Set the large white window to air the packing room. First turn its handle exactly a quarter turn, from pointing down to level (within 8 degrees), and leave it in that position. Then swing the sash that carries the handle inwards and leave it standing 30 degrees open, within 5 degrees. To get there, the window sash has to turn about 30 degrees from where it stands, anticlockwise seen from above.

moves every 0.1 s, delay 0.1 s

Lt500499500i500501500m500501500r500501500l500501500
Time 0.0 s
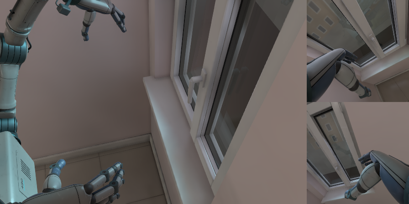C553 R470624304517554583599489487093t515490622i521603619m504605623r487605619l472601598e434681231 L465638417500600500406500466093t515510622i521397619m504395623r487394619l472398598e386655420

L503506502498500498500t500488500i500511503m500512500r500512500l500508504
L506515506495501495500
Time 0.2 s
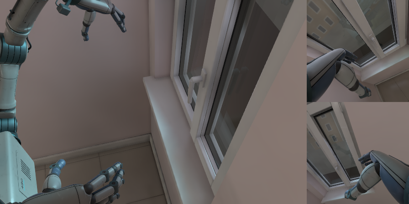C553 R470624304517554583599489487093t515490622i521603619m504605623r487605619l472601598e434681231 L465638417500600499406500466093t515509622i521397619m504396623r487395619l472399599e386655420

L510524511492501491500t500489500m500512500r500511500
L513530513489501488500t500488500i500508502m500511500r500510500l500505502
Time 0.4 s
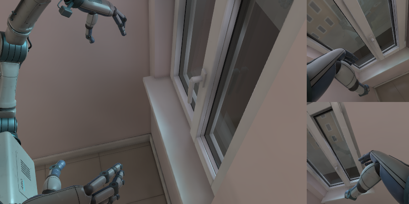C553 R470624304517553583599489487093t515490622i521603619m504605623r487605619l472601598e434681231 L467642418505600495406503467079t515500622i521406622m504405623r488405620l472405602e384657424

L514534513488502487500t500496500i500510501m500501500r500509500l501508503
L515535512487502486500t501483499i500517501m500503500e485539537
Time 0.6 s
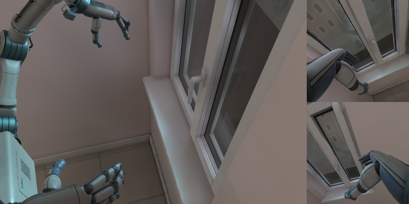C553 R470624304517554583599489487093t515490622i521603619m504605623r487605619l472601598e434681231 L470649420514598487406509467068t515494622i521410623m504411623r488410620l472408603e381663433

L516535511487502486500t500499500i500504500m500504500l500503501e485541533
L516535511487502486500m500505500l500501500e484539527
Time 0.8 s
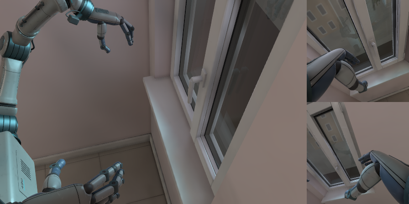C553 R470624304517554583599489487093t515490622i521603619m504605623r487605619l472601598e434681231 L474656423524594477407516467057t515488622i521420623m504411623r488415620l473413605e377671441

L516535510487502486500t499503500m500504500l500501500e483539523
L515534509487502486500t500490499i500505500m500503499
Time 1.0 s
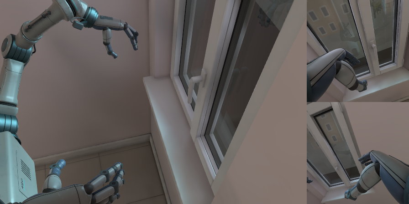C553 R470624304517554583599489487093t515490622i521603619m504605623r487605619l472601598e434681231 L478664424533589468408522467059t515490622i521417623m504415623r488415620l472413605e374680447

L515533508487502486500t502475496i499514500m500507499l500501501
L516533507487501486500t500501500i500499500m500501500l500503501
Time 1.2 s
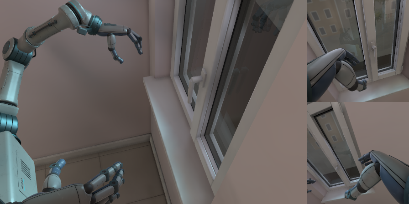C553 R470624304517554583599489487093t515490622i521603619m504605623r487605619l472601598e434681231 L482670426541582459410528466052t515485622i521419623m504416623r488415620l472414605e370688451

L517532506487501486500m500498501l500502501
L518531504487501486500l500499500
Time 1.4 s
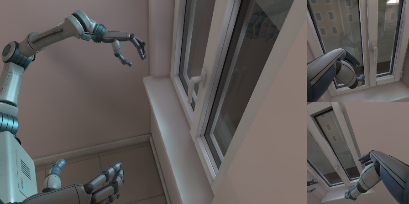C553 R470624304517554583599489487093t515490622i521603619m504605623r487605619l472601598e434681231 L485677427549573452413534464043t516478621i521422623m504419623r488415620l472415606e367694453

L518531503487501487500m500498500l500499500
L518531501487501487500l500499500
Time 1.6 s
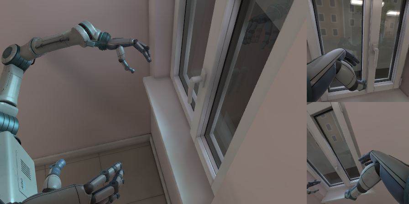C553 R470624304517554583599489487093t515490622i521603619m504605623r487605619l472601598e434681231 L490684428555562445417539461056t515488622i521417623m504416623r488415620l472415605e364699454

L519528499487500486500
L520527496486500486500
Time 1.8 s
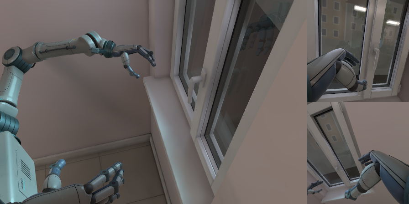C553 R470624304517554583599489487093t515490622i521603619m504605623r487605619l472601598e434681231 L494690427560551439420543458058t515489622i521416623m504416623r488415620l472415605e363703455

L520525493486499487500
L522524489485497488500
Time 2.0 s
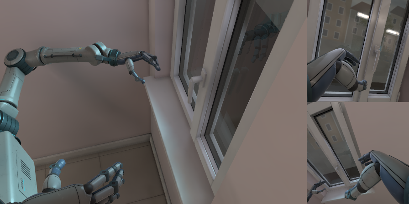C553 R470624304517554583599489487093t515490622i521603619m504605623r487605619l472601598e434681231 L498695426565539434425546453058t515489622i521416623m504416623r488415620l472414605e364706455

L520517484486496490500e518490498
L518511482488495493500e517475496
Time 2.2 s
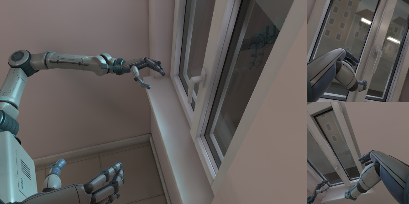C553 R470624305517554583599489487093t515490622i521603619m504605623r487605619l472601598e434681231 L503700423569526432430547446058t515489622i521416623m504416623r488415620l472414605e367708456

L515505485490493496500
L515503482490491499500
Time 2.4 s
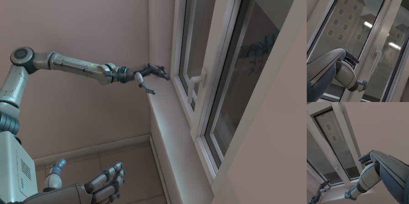C553 R470624304517554583599489487093t515490622i521603619m504605623r487605619l472601598e434681231 L506701419572517433434545440058t515489622i521416623m504416623r488415620l472414605e371703455

L516500477490489502500
L516497476490486504500
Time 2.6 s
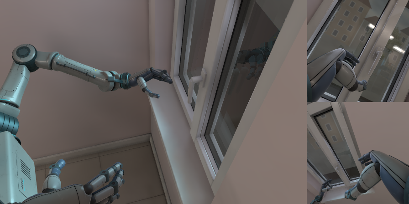C553 R470624304517554583599489487093t515490622i521603619m504605623r487605619l472601598e434681231 L509701415577512437439540432058t515489622i521416623m504416623r488415620l472414605e375698453

L514496478490485507500
L511495481491485509500
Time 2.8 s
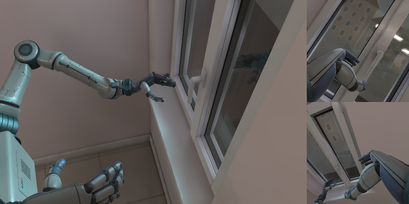C553 R470624305517554583599489487093t515490622i521603619m504605623r487605619l472601598e434681231 L513701411583511445445533423058t515489622i521416623m504416623r488415620l472414605e381691450

L509494484492486509500
L509495487492486509500
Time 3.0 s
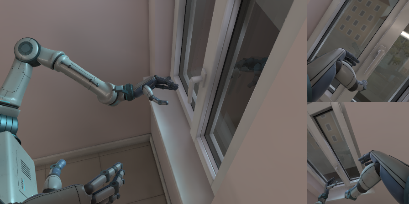C553 R470624304517554583599489487093t515490622i521603619m504605623r487605619l472601598e434681231 L515700407588514454452524416058t515489622i521416623m504416623r488415620l472414605e385683445

L509496489492486509500
L508497491492486509500
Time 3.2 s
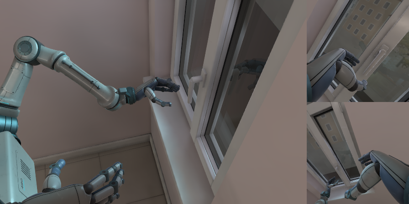C553 R470624304517554583599489487093t515490622i521603619m504605623r487605619l472601598e434681231 L517699405591517462460515410058t515489622i521416623m504416623r488415620l472414605e389677440

L507498492493487508500
L506499494494489506500
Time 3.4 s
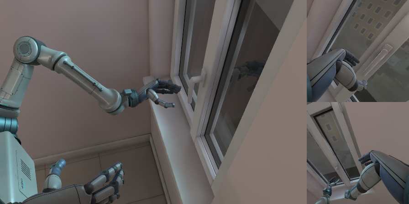C553 R470624304517554583599489487093t515490622i521603619m504605623r487605619l472601598e434681231 L519699404593521471468508405058t515489622i521416623m504416623r488415620l472414605e393672435

L505499496495492505500
L503500498496494504500
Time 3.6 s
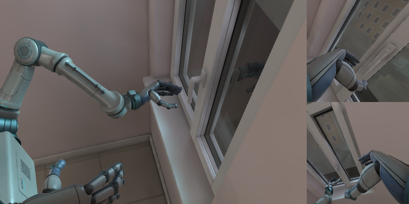C553 R470624304517554583599489487093t515490622i521603619m504605623r487605619l472601598e434681231 L520699403594524477476503403058t515489622i521416623m504416623r488415620l472414605e396669430

hold
hold
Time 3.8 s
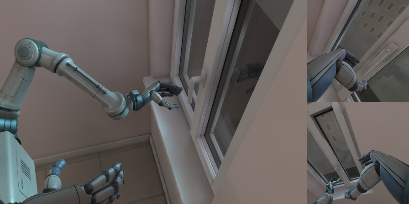C553 R470624304517554583599489487093t515490622i521603619m504605623r487605619l472601598e434681231 L521699403594526480479500402058t515489622i521416623m504416623r488415620l472414605e397667428

hold
L506501498
L513504496
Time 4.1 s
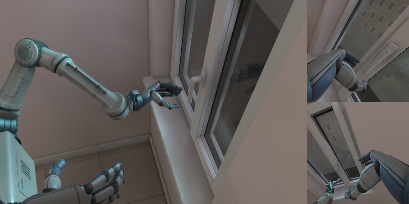C553 R470624304517554583599489487093t515490622i521603619m504605623r487605619l472601598e434681231 L521699403594526480479500402058t515489622i521416623m504416623r488415620l472414605e398667428

L518506495
L520506494
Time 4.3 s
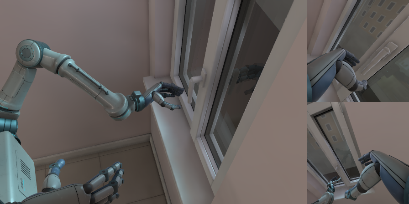C553 R470624304517554583599489487093t515490622i521603619m504605623r487605619l472601598e434681231 L523700402594526480479500402058t515489622i521416623m504416623r488415620l472414605e400668426

L518505492
L515505489
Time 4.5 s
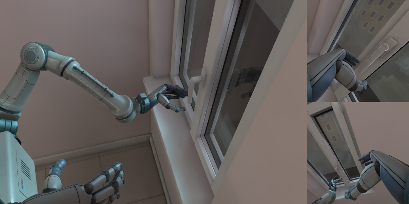C553 R470624304517554583599489487093t515490622i521603619m504605623r487605619l472601598e434681231 L528701401594526480479500402058t515489622i521416623m504416623r488415620l472414605e404669424

L509503488
L504501487
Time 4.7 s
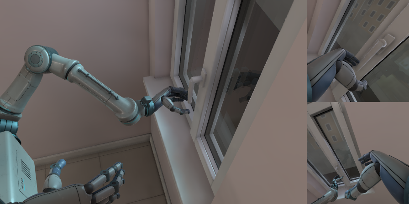C553 R470624304517554583599489487093t515490622i521603619m504605623r487605619l472601598e434681231 L531702398594526480479500402058t515489622i521416623m504416623r488415620l472414605e407670421

L504499486496500499500
L506497481491501497500
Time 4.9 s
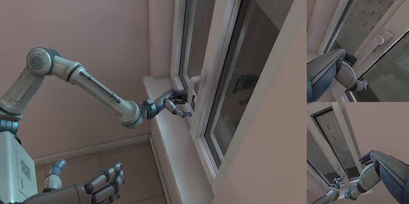C553 R470624304517554583599489487093t515490622i521603619m504605623r487605619l472601598e434681231 L532703396594526480480499402060t515489622i521414623m504415623r488415620l472414605e409670420

L509494474487501496500i500506501m500503500
L511491467484501496500i500511501m500506500
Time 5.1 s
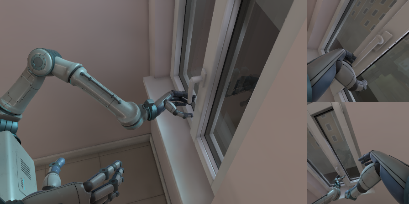C553 R470624305517554583599489487093t515490622i521603619m504605623r487605619l472601598e434681231 L533702395595523479480493402064t515489622i521408622m504411623r488415620l472414605e410671419

L512487461483503495500i499516502m500509500
R502501492 L514483456483504495500i499521503m500513500
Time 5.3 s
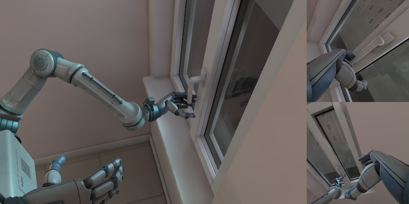C553 R469624307517554582599489487093t515490622i521603619m504605623r487605619l472601598e434681231 L534701393596517479482481403070t515489622i521402621m504407623r487414620l472414605e412672418

L514480459483503494500i500524503m500515500r501502500
L512478465483503494500i500527503m500515499
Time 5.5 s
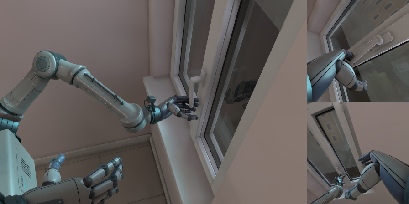C553 R469624307517554582599489487093t515490622i521603619m504605623r487605619l472601598e434681231 L536699388597511476481468407069t515489622i520401620m504408623r487414620l472414605e414674417

L510476470483504494500i501530502m500513499
R500501493 L509474472484504493500i501531501m501511499
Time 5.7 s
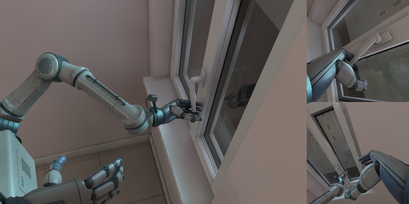C553 R470624306517554582599489487093t515490622i521603619m504605623r487605619l472601598e434681231 L538696384597504476480456412065t515489622i520404621m504414623r487415620l472414605e415675416

L509473474484503493500i501531500m501509499
L506471473484503494500i501529499e507507496
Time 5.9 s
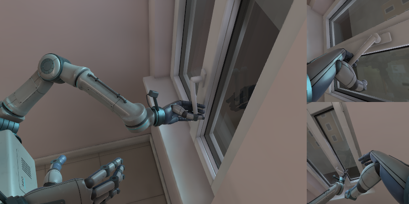C553 R470624307517554582599489487093t515490622i521603619m504605623r487605619l472601598e434681231 L539693382597497475478445420060t515489622i520409622m504419623r488415620l472414605e416677416

L503468474484503493500i500527499m500502499r500501500
R498500491 L502467477484502493500i500525499m500499500
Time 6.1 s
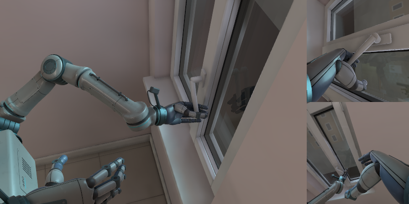C553 R470624307517554582599490487093t515490622i521603619m504605623r487605619l472601598e434681231 L541689380597490476475435428055t515489622i521415622m504423622r488415620l472414605e417679417

L501466479485502493500m500498500
L500464481485502493500m500495501r500499500
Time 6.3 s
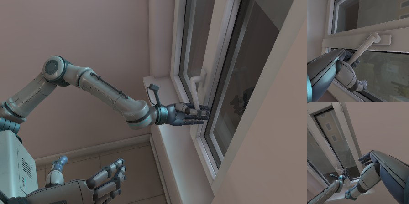C553 R471624306517554583599490487093t515490622i521603619m504605623r487605619l472601598e434681231 L541686378596483478473426438054t515489622i521417622m504423622r488416620l472414605e418681417

L499463484484502493500m500494501
L498462487484501493500
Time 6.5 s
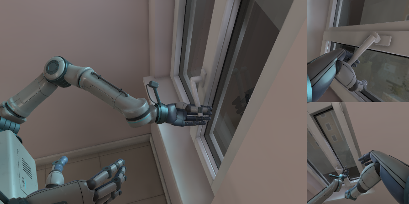C553 R471624306517554583599490487093t515490622i521603619m504605623r487605619l472601598e434681231 L542682377595476481470420448054t515489622i521418623m504421622r488416620l472414605e419682418

L497462490484501494500i501521499m500497500
L497462492485501493500i501521500
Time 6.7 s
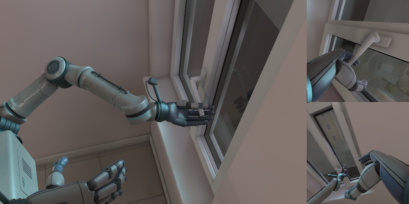C553 R471624306517554583599490487093t515490622i521603619m504605623r487605619l472601598e434681231 L542678377594471485467414460056t515489622i521418623m504418623r488415620l472414605e419683418

L496462495486501493500i500520500
L495464497487501494500
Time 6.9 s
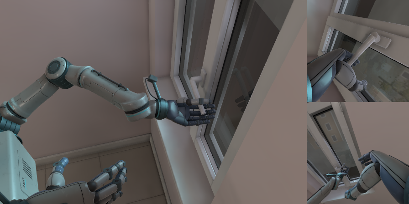C553 R471625305516554583599490487093t515490622i521603619m504605623r487605619l472601598e434681231 L542674376593466489464411472057t515489622i522418623m504416623r488415620l472414605e419683419

L494466498489501495500i499520499
L493468499492501495500
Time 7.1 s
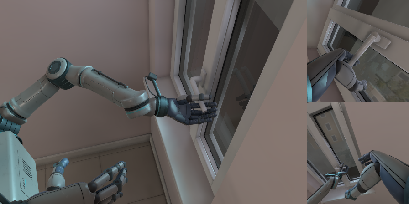C553 R471625305516554583599490487093t515490622i521603619m504605623r487605619l472601598e434681231 L542671377592462493461409483057t515489622i522417623m504416623r488415620l472414605e419684419

L494473498497500496500i500519499
L494478498i500518499
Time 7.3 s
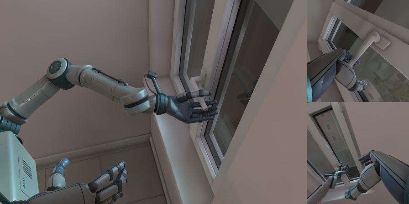C553 R471625305516554583599490487093t515490622i521603619m504605623r487605619l472601598e434681231 L542668377591459496459409490057t515489622i521418623m504416623r488415620l472414605e419685420

hold
hold
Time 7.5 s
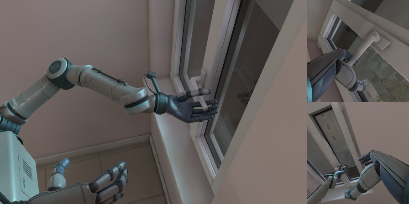C553 R472625305516554583599490487093t515490622i521603619m504605623r487605619l472601598e434681231 L542668377591458497458410491057t515489622i522417623m504416623r488415620l472414605e419685420

L490484495503498499500
L485488492503496500500
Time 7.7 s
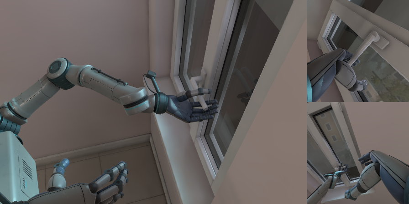C553 R472625305516554583599490487093t515490622i521603619m504605623r487605619l472601598e434681231 L542667377591458497458410491058t515489622i522415623m504416623r488415620l472414605e419685420

L479492486504493501500
L473494481504490502500
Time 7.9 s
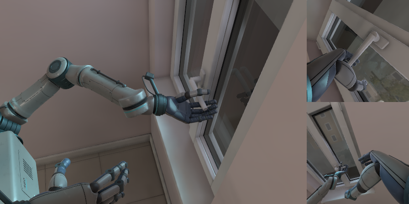C553 R472625305516554583599490487093t515490622i521603619m504605623r487605619l472601598e434681231 L541667377590457499458410489058t515489622i522415623m504416623r488415620l472414605e419684420

L470494477504487502500
L470493474503486502500i498519499
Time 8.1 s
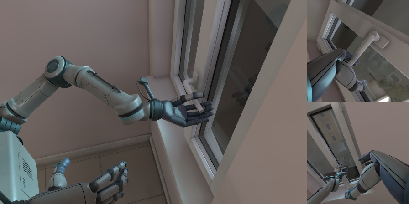C553 R471625305516554583599490487093t515490622i521603619m504605623r487605619l472601598e434681231 L536668374590458504459410484057t515489622i522417623m504416623r488415620l472414605e418681418

L475493475503487503500
L480492478502489503500i498517499
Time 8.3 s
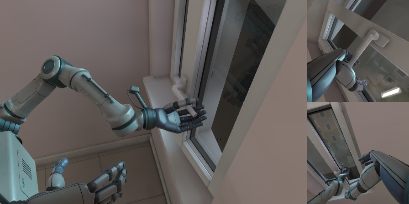C553 R471625305516554583599490487093t515490622i521603619m504605623r487605619l472601598e434681231 L531668370590458513461410479057t515489622i522418623m504416623r488415620l472414605e418676413

L486492483502491502500
L490493487502494501500i500515500
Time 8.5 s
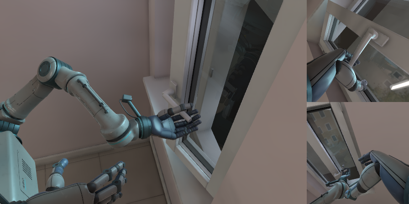C553 R471625305516554583599490487093t515490622i521603619m504605623r487605619l472601598e434681231 L527668366589459519464410474056t515489622i521420623m504416623r488415620l472414605e418673408

L494493492501496501500i500514500
Li500514500
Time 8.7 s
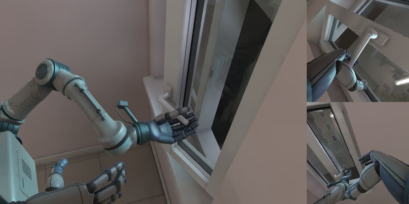C553 R471625305517554583599490487093t515490622i521603619m504605623r487605619l472601598e434681231 L525668363588459523465410472056t515489622i520419623m504416623r488415620l472414605e418671405

Li499514500
hold
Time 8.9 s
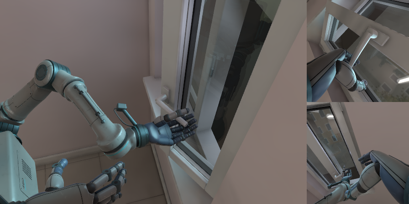C553 R471625305517554583599490487093t515490622i521603619m504605623r487605619l472601598e434681231 L524668363588459524466410471057t515489622i521418623m504416623r488415620l472414605e418670403

hold
L499497499i500516500
L497504499
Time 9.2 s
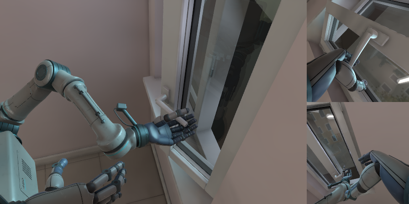C553 R471625305517554583599490487093t515490622i521603619m504605623r487605619l472601598e434681231 L524668363588459524466410472058t515489622i520415623m504416623r488415620l472414605e418670403

L492511497
L486519495i500511499
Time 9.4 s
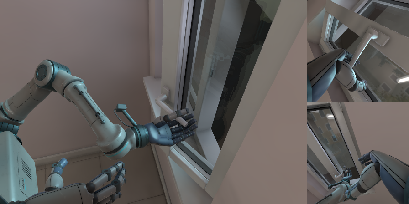C553 R471624305517554583599490487093t515490622i521603619m504605623r487605619l472601598e434681231 L524669362588458524465411471056t515489622i521420624m504416623r488415620l472414605e418671404

L476524494i500505499
L471524493i500499499
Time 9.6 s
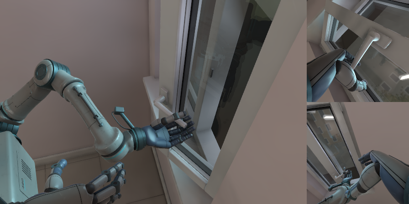C553 R470625304517554583599490487093t515490622i521603619m504605623r487605619l472601598e434681231 L521672361588458523465411471052t515489622i521428623m504416623r488415620l472414605e418670405

L472520494i500491500
L474518494i500489500
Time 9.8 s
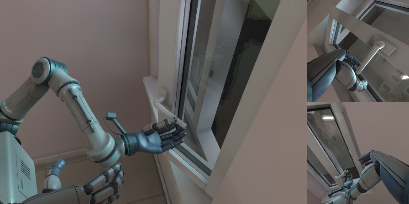C553 R470624304517553583599489487093t515490622i521603619m504605623r487605619l472601598e434681231 L515676359588458523465411471051t515489622i521429623m504416623r488415620l472414605e416669406

L478514495i500489500
L483510496
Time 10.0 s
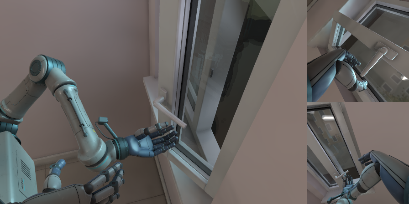C553 R470624304517554583599489487093t515490622i521603619m504605623r487605619l472601598e434681231 L509680358588459523466411471054t515489622i521423623m504416623r488415620l472414605e414668407

L490506498
hold
